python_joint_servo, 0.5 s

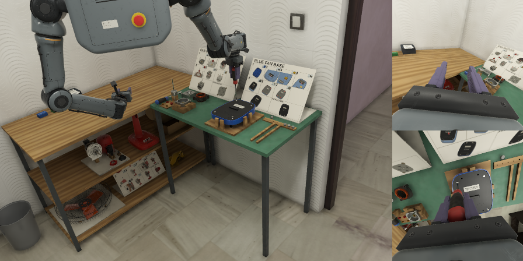R joints 24 19 26 54 -43 -82 -112, 505 -508 234, 0 0 -100, -84 -54 0, 30. L joints -5 18 -55 80 52 9 -155, 458 119 272, 99 -8 -6, -8 -100 0, 50. Torso joints 745. Base. Camera -1214 -107 933, 86 -7 -51, -14 -98 -11
right.servo_j([0.423, 0.338, 0.455, 0.945, -0.748, -1.440, -1.948])
right.gripper.move(0.030)
left.servo_j([-0.081, 0.314, -0.965, 1.399, 0.907, 0.151, -2.699])
left.gripper.move(0.050)
torso.move(0.745)
base.move(0.000, 0.000, 0.000)

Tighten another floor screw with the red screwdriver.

right.servo_j([0.421, 0.341, 0.441, 0.924, -0.704, -1.417, -1.918])
right.gripper.move(0.000)
